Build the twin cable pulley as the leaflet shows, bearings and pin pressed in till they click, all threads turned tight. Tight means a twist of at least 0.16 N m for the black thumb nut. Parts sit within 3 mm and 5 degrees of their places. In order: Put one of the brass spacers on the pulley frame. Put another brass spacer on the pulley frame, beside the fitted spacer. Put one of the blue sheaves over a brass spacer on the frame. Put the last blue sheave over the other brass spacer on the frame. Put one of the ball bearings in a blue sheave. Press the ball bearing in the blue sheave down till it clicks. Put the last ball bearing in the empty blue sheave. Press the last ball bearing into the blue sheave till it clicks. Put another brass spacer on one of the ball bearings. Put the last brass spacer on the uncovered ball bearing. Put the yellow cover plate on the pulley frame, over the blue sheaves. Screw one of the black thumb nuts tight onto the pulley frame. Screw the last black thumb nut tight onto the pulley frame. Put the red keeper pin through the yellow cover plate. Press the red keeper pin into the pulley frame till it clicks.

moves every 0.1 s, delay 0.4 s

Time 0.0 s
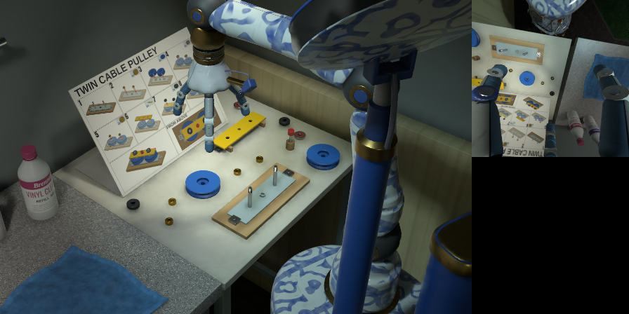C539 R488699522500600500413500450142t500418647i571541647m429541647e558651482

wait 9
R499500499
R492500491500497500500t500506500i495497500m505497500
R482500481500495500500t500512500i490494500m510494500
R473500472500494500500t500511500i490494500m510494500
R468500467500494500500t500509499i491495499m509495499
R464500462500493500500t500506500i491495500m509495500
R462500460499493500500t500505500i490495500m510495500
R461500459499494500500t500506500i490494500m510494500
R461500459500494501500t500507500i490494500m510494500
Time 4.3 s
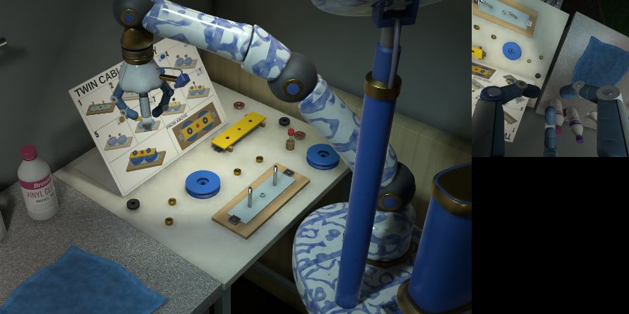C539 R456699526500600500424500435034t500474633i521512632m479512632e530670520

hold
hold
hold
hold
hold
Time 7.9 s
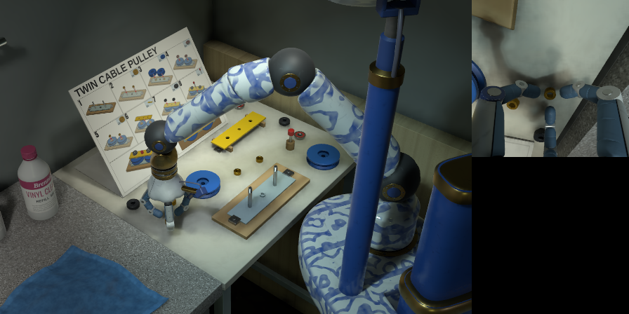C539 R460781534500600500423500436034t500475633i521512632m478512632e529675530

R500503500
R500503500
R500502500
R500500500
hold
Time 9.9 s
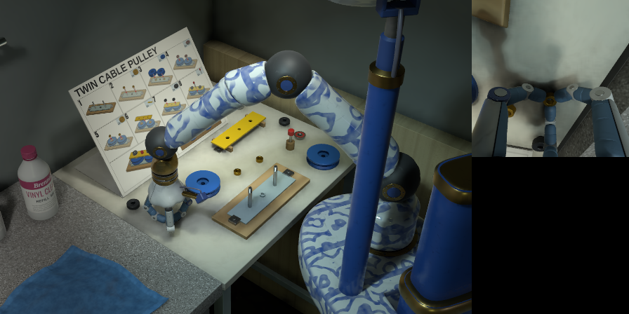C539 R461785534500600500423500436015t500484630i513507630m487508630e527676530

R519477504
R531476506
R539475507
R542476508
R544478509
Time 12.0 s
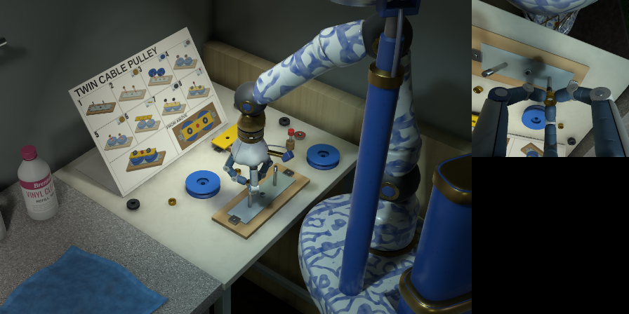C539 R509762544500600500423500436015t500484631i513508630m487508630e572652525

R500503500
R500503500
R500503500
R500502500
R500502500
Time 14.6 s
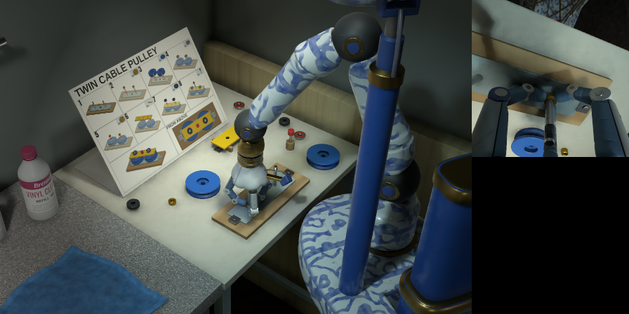C539 R509780544500600500423500436015t500484631i513508630m487508630e560655531

R500489500t500498500i502501500m499501500
R500479500500501500500t500498500i502501500m498501500
R500468500500503500500t500494500i505503500m495503500
R499461500500506500500t500494501i505503501m495503501
R489461500500509500500i505503501m495503501
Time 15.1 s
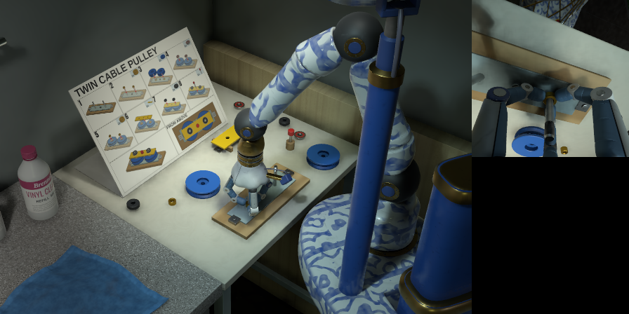C539 R509780544500600500423500436018t500483631i514508631m485508631e560655530

R480469502499510499500i503502501m497502501
R481489519499510499500i502501501m498501501
R487507537500511500500
R493518545500511500500
R497523545500512500500e476510517
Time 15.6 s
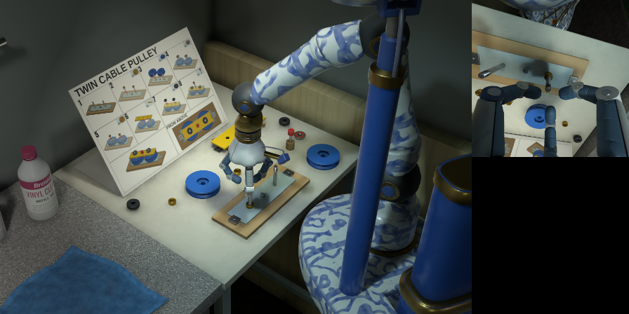C539 R506761544499600501417500444031t500476632i520512631m480512631e571652526

R500526543501512500500
R501526541501511501500
R501525537501510501500
R502524530501510500500
R501519520501509500500
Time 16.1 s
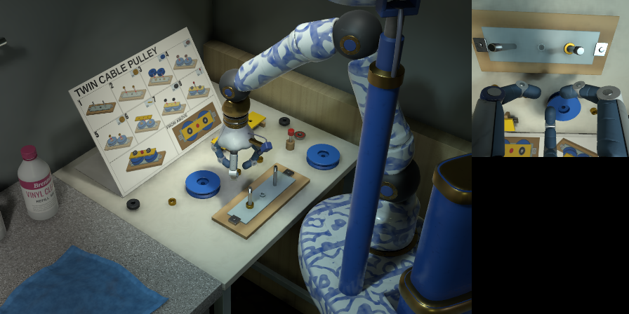C539 R501767564500600499407500463033t500475632i521512632m479512632e560656533

R501514512501508500500
R501507505
R500502501
hold
hold
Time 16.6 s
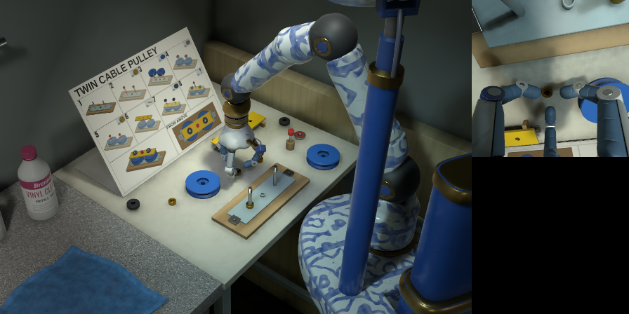C539 R501778579500600500402500479033t500475632i521512632m479512632e551662543

R500501500
R501503500
R501504500
R500505500
R500505500
R500504501
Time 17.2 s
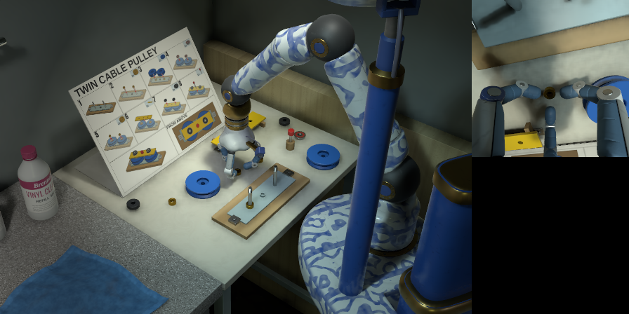C539 R502781581500600500401500483033t500475632i521512632m479512632e549663544

R500504501
R500504500
R501503499
R501502500
R500502500
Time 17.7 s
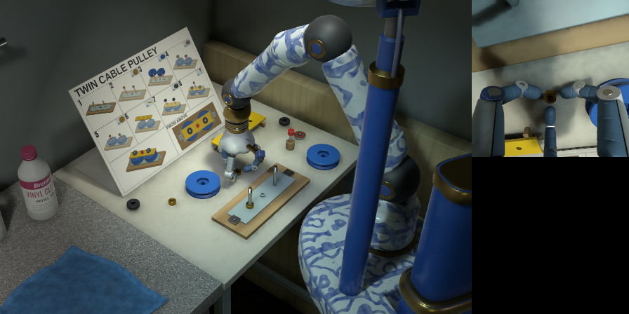C539 R502783581500600500401500483033t500475632i521512632m479512632e548664545

R500504500
R500500500t500499501i501501501m499501501
hold
Ri501501502m499501502
hold
hold
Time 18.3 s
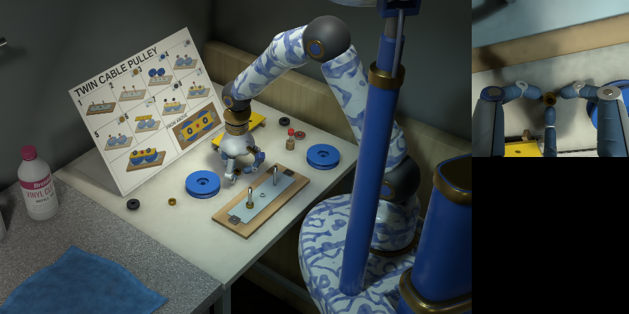C539 R502785581500600500401500483033t500476632i521512631m479512631e547665546

hold
R501502500t500506500i495497500m505497500
R501503500t500511500i491495500m509495500
Rt500503498i496498498m504498498
R500503500t500504497i494496496m506496496
Rt500506496i491495494m509495494
Rt500506498i492495496m508495496
hold
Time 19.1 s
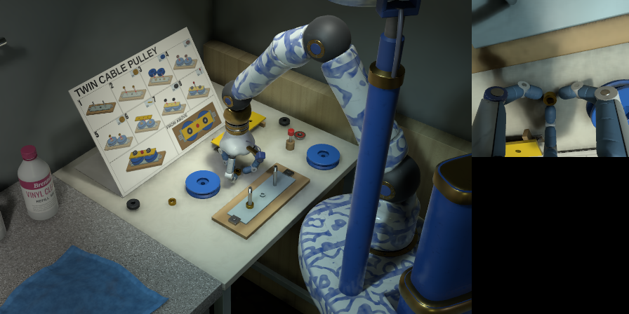C539 R502784581500600500401500483024t500480633i518510632m482510632e548665546

hold
R498493497
R496483493
R496474485
R499469479
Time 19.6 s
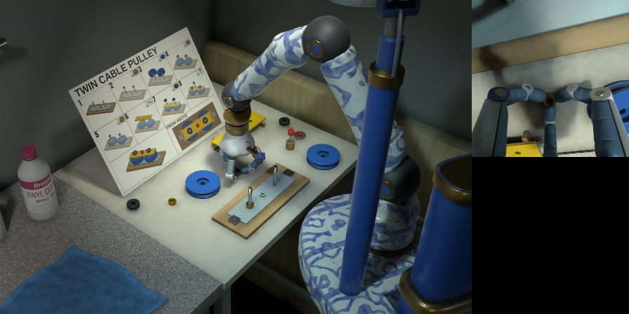C539 R502785581500600500401500483015t500484630i513508630m487507630e547665546

R510467476
R522468477
R533473481499500500500
R539479486
R539486490
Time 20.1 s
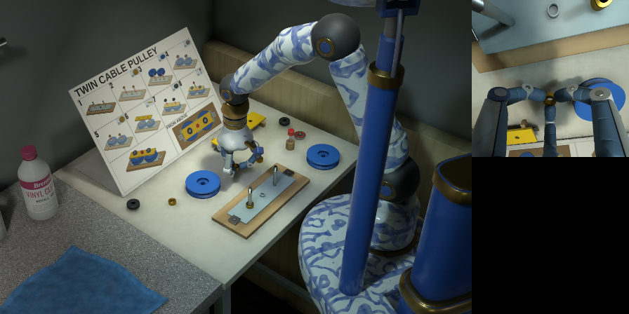C539 R501775575500600501401500483015t500484631i513508630m487507630e553660540

R535493493
R526500496
R516503498
R508503499
hold
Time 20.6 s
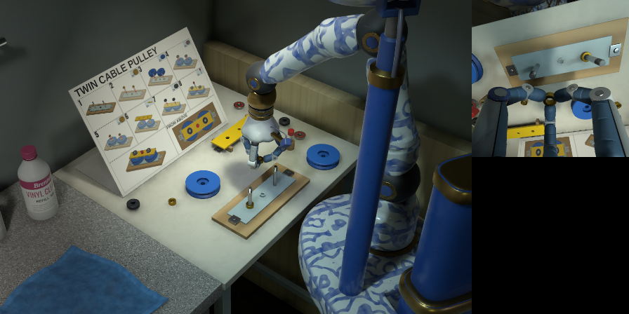C539 R518762566499600500401499483015t500484631i513508630m487507630e573652529

hold
hold
R500501501
R500503501
R500504501
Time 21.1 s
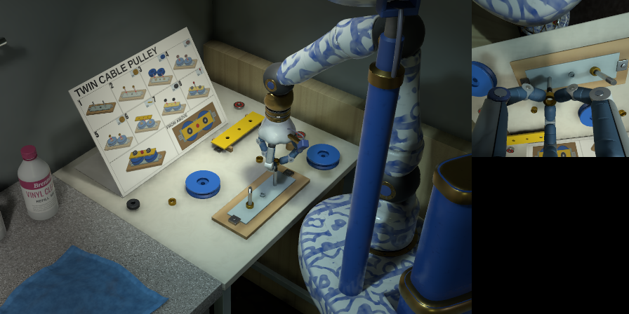C539 R526763564500600500401500483015t500484631i513508630m487507630e578651526

R500504500
R500503500
R500503500
R500503500
R500502500
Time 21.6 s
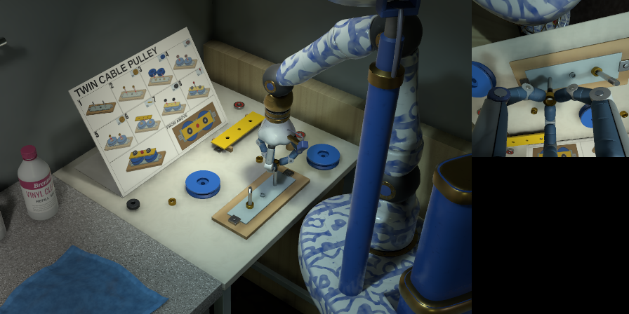C539 R526764565500600500401500483015t500484631i513508630m487507630e577651527

R500503500
R500504500
R500503500
hold
hold
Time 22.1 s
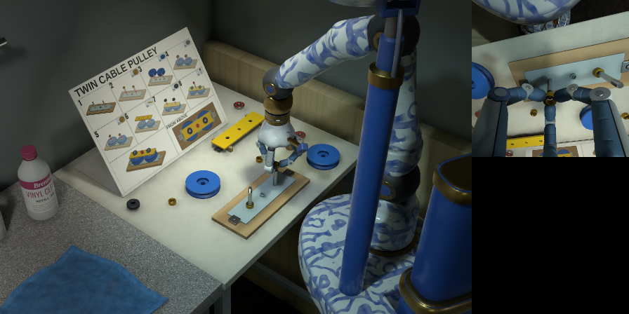C539 R526765565500600500401500483015t500484631i513508630m487507630e576651528

R500507500m507498496
R500514500
R500520500
R501522500
R500521500
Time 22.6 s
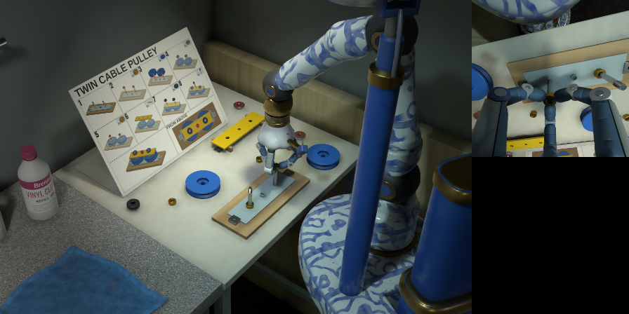C539 R526767565500600500401500483015t500484631i513508630m487507630e575651528

R500517500
R500511500
R500507500
hold
hold
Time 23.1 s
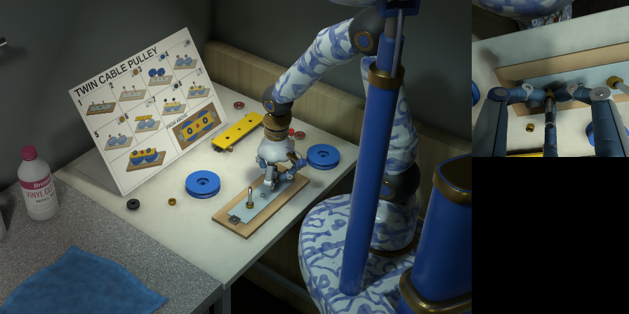C539 R526778565500600500401500483015t500484631i513507630m487508630e568653532

hold
Rt500502499i497498498m503498498
R500499500t500499500i499500500m501500500
R500498500i501500500m499500500
R500498500t500498500i501501500m499501500
R500494500t500498500i502501500m498501500
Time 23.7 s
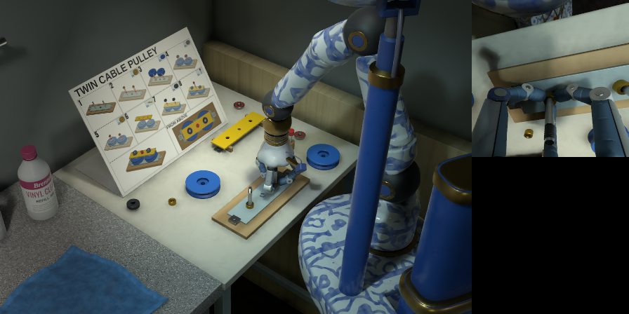C539 R526780565500600500401500483015t500484631i513507630m487508630e566654534

R500490500t500497500i502501500m498502500
R500485500t500492501i508505501m492505501
R500481500t500487502i513508503m487507503
R500478500t500486507i516510510m483509510
R501477500t500484513i517510514m483509514
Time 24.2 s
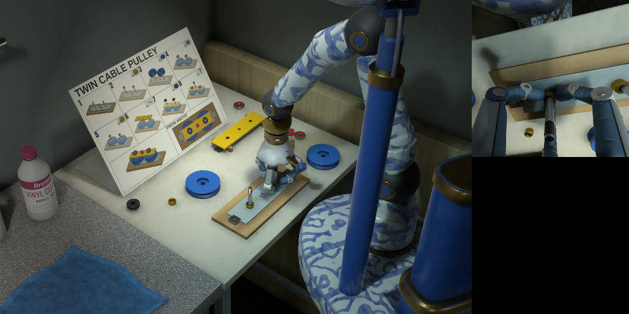C539 R526779565500600500401500483019t500481631i515508631m486509631e567654533

R501477501t500483512i517510512m483510512
R502478502t500482507i516509506m484509506
R508482506t500483503i515509502m484509502
R513487510t500486500i511506500
R517491512t500491500m493504500
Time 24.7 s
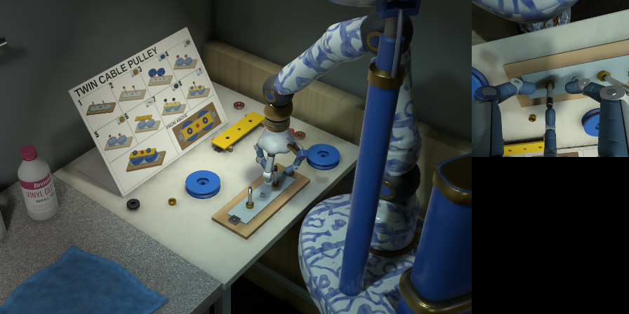C539 R526769565500600500401500483058t500464639i532519641m468519640e574652529

R518494514
R518496514
R518498514
R518500515
R518502515
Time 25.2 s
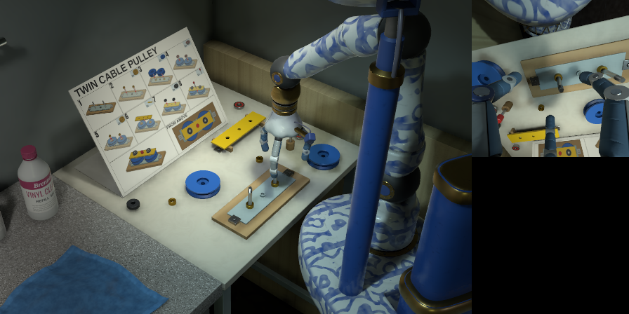C539 R531760568500600500401500483105t500440647i552530647m448530647e581651525

R518503515
R518504515
R517505515
R517507515
R516508514
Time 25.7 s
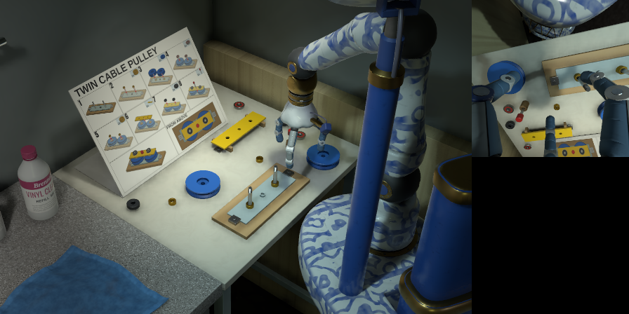C539 R540759576500600500401500483107t500438647i553530647m447531647e583650525

R515509514
R515511514
R514512515
R513513514
R512514513
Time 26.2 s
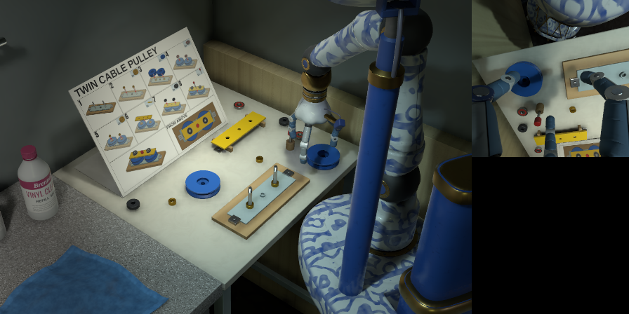C539 R550763585500600500401500483107t500438647i553530647m447531647e582651529

R511514511
R509512509
R506509506
R504506504
R502503502
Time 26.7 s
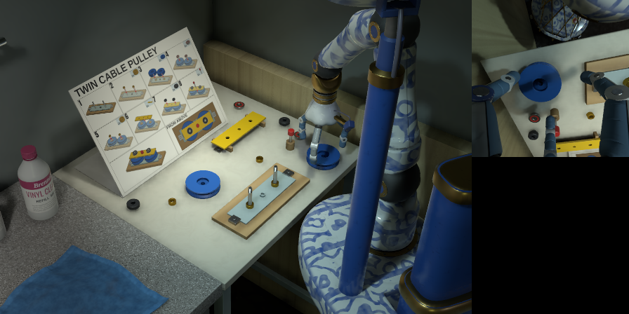C539 R557770592500600499401500483107t500438647i553530647m447531647e578652536

hold
hold
R499505500
R499510500
R500511500e491503506
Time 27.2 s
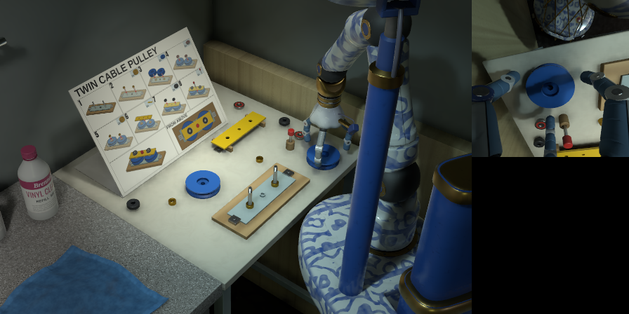C539 R560774595500600500401500483107t500438647i553530647m447531647e575654541

R500510500
R500509500
R500507500
hold
hold
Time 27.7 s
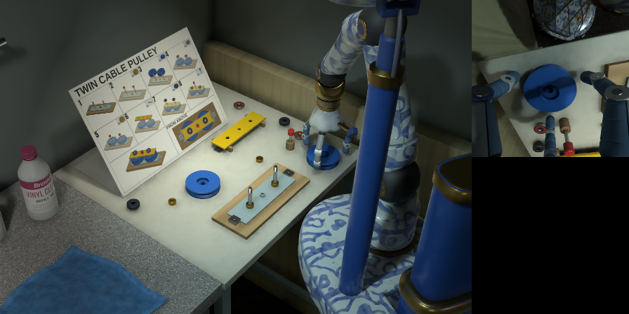C539 R560777596500600500401500483107t500438647i553530647m447531647e573655543

hold
Rt500508500i495497500m504498500
Rt500514500i490494500m509495500
Rt500513500i489494500m510494500
Rt500507500i489494500m510494500
Rt500491500i496498500m504498500
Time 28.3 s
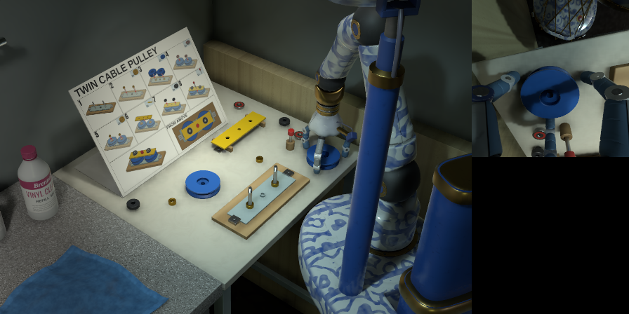C539 R560780596500600500401500483107t500438647i553530647m447531647e571656545

Ri501500500m504498500
Rt500499500i493496499m508496499
Rt500505500i492496499
Rt500507499i491495499m508496499
Rt500506499i491495499m508496499
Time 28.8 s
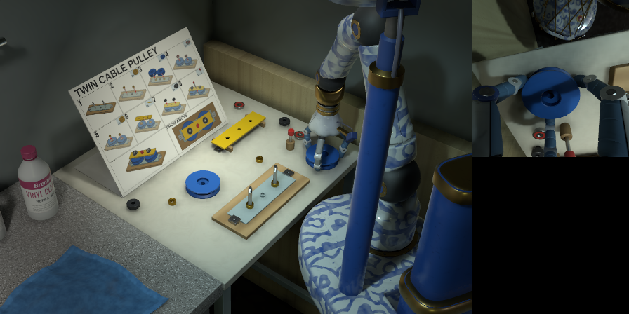C539 R560780595500600500401500483084t500449647i542525647m457525647e571655545

Ri490495499m509496499
Rt500506500i489494499m510495499
Rt500507500i487494498m512494498
Rt500512499i484492497m515492497
Rt500513499i483491497m516492497
Rt500513499i482490497m517492497
Rt500514499i481489496m519491496
R499496498t500515498i480489495m520490495
R497488495i479488494m521490495
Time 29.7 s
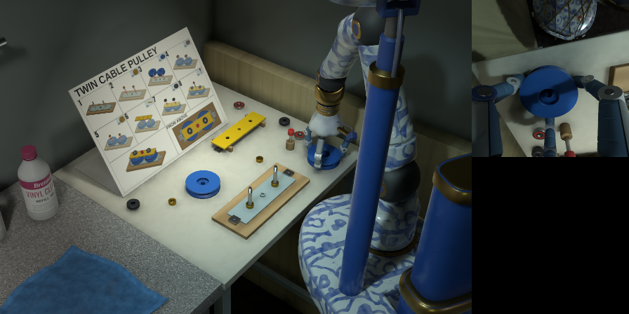C539 R560780596500600500401500483079t500448646i539522646m461522646e571655545

R491479490t500516498i478487494m522489495
R484473483t500517498i477486493m523488494
R477471477
R473472474
R470474472
R468476472
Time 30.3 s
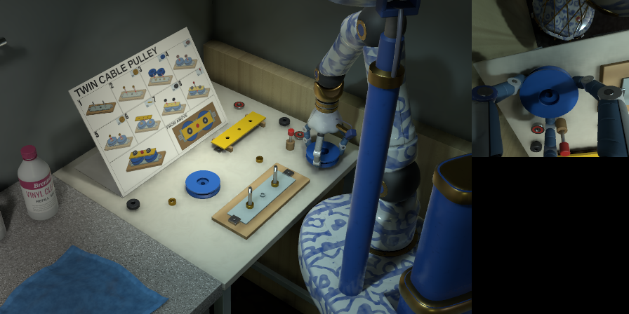C539 R558775593500600500401500483078t500449646i539523646m461522646e574654540

R465479472
R464482471
R465487473
R468494476
R475501482
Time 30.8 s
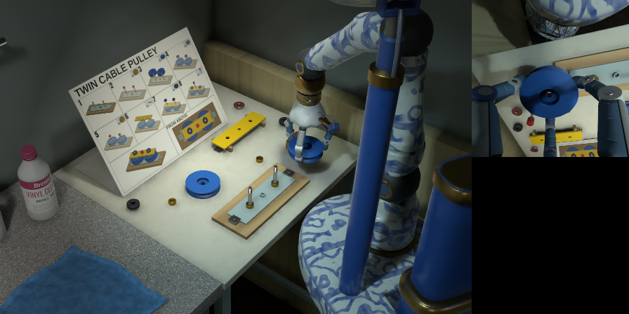C539 R544761579501600501401501483077t500449646i539522646m461522646e583651526

R484506489
R492507494
hold
hold
hold
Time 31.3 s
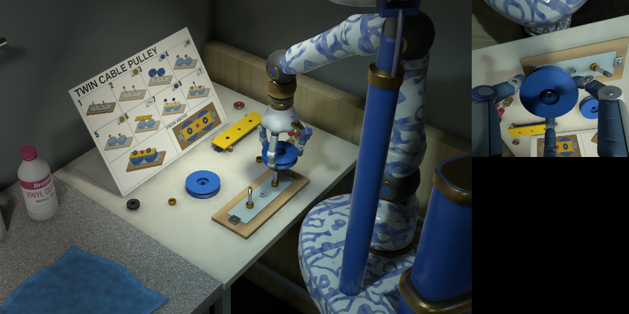C539 R527756566501600501401501483077t500449646i539522646m461522646e582650524

hold
R501502501
R503503501
R503504501
R501504501
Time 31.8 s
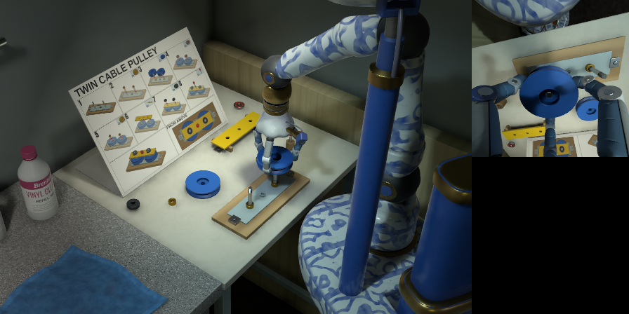C539 R525758564500600500401500483077t500449646i539522646m461522646e580651525

R500503500
R500502500i476487493m523489494
R500502500
R500502500
R500503500
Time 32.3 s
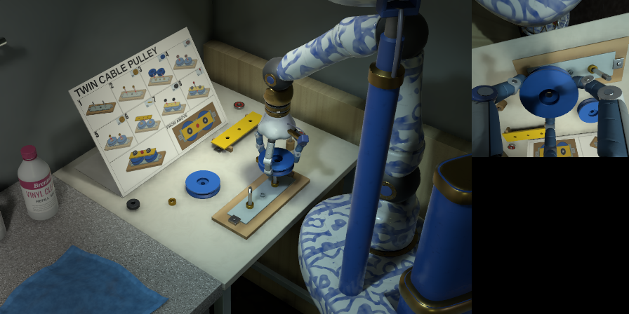C539 R526759565500600500401500483077t500449646i539522646m461522646e579651526

R500504500
R500503500
hold
hold
R500504500
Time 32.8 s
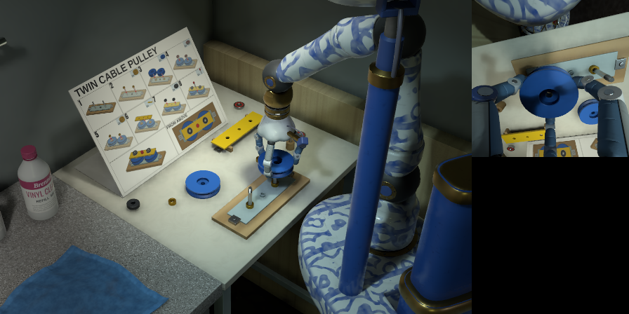C539 R525761565500600500401500483077t500449646i539523646m461522646e578651526

R500511500
R500516500
R500518500
R500516500
R501514500
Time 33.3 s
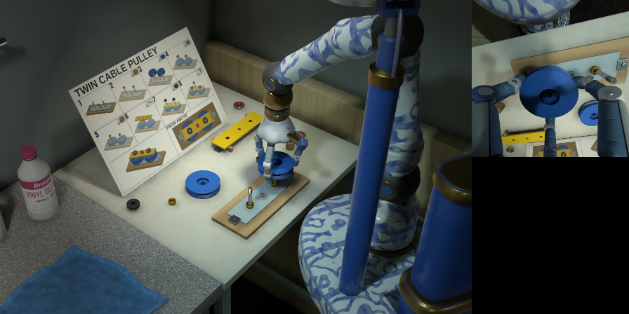C539 R525763565500600500401500483077t500449646i539523646m461522646e577651527

R501509500i477486493m524490494
R500505500
hold
R500500500
hold
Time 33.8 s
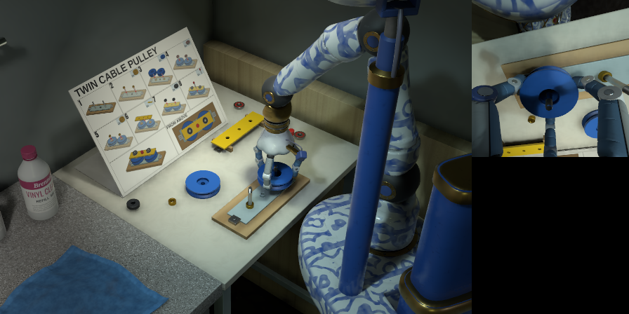C539 R525772565500600500401500483077t500449646i539523646m461522646e572652530

hold
Rt500509500i487493498m512494498
Rt500500501i500500501m500500501
R500498500t500499500i501500500m499500500
Rt500499500i501501500m499501500
Rt500498499i501501499m499501499
Rt500498500i501501500m498501500
Rt500492500i509505500m489506500
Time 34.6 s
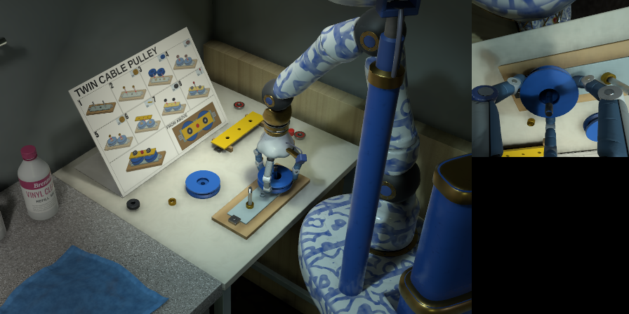C539 R525773565500600500401500483080t500448647i541523647m461523647e571653531

R500497500t500489500i514508500m485508500
R500489500t500492500i511506500m489506500
R499479500t500498500i505503500
R491470501
R480467503t500502500
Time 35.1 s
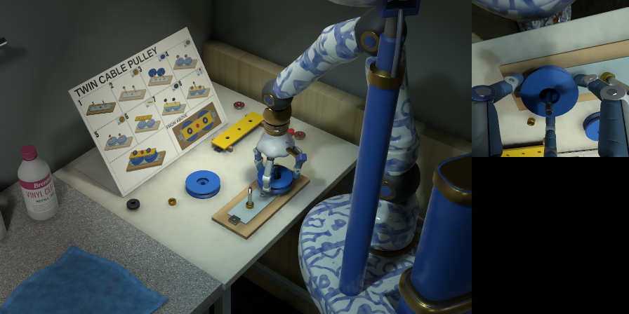C539 R525773565500600500401500483094t500442647i546527647m454527647e571652531

R466476504
R454489504
R448501504
R448510504
R450518502
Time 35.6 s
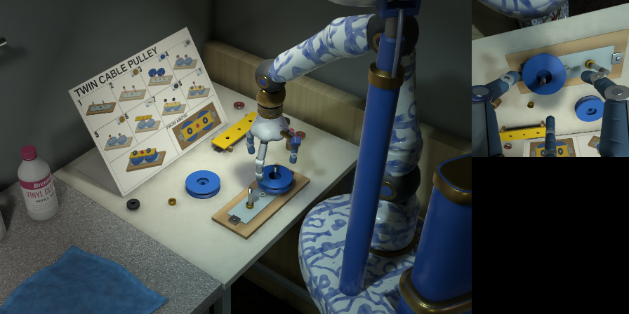C539 R519759565500600500401500483108t500438647i554531647m446531647e576651527

R454524501e458519510
R461526500
R469525499
R478521499
R486515499
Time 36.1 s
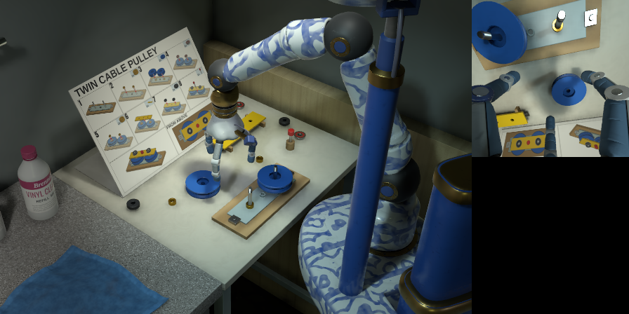C539 R492763567501600500401501483108t500438647i554531647m446531647e556658535

R494507500
R499502500
hold
R500500500
R500501500
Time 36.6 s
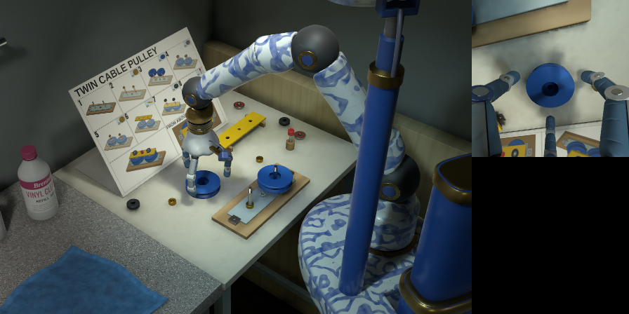C539 R479774566501600500401501483108t500438647i554531647m446531647e541666538

R501505500
R502509500
R501510501
R500510501
R501509500
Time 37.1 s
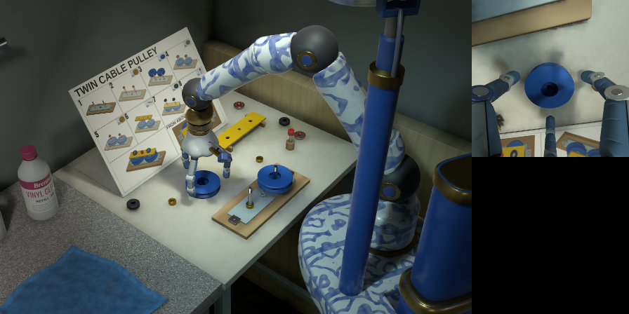C539 R479774566500600500401500483108t500438647i554531647m446531647e541667539

R501506500
R500503500
hold
hold
hold
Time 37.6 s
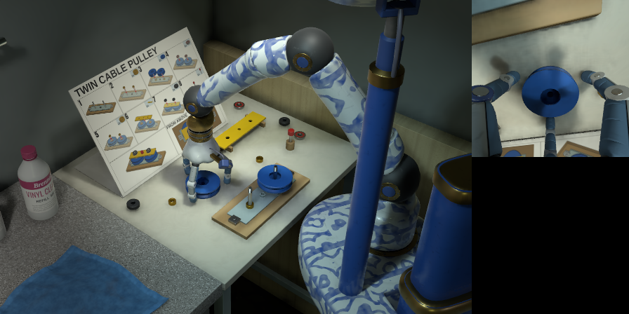C539 R480780567500600500401500483108t500438647i554531647m446531647e539668540

Rt500505500i496498500m504497500
Rt500511500i491495500m509495500
Rt500511500i490495500m510494500
Ri490494500m510494500
Rt500504500i491495500m509495500
Rt500503500i496497500m504498500
Rt500496500i497498499m503498499
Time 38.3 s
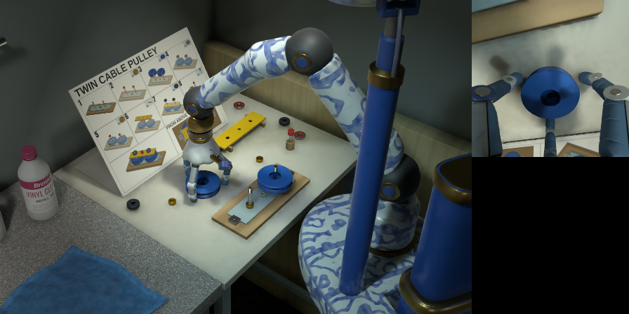C539 R480780567500600500401500483100t500443647i551529647m450529647e538669540

Rt500499500i493496499m507496499
Rt500505499i488493498m512493498
Rt500507499i487493498m513493498
Rt500508499m513494498
Rt500510500i485492498m515493498
Rt500511499i484492497m515492497
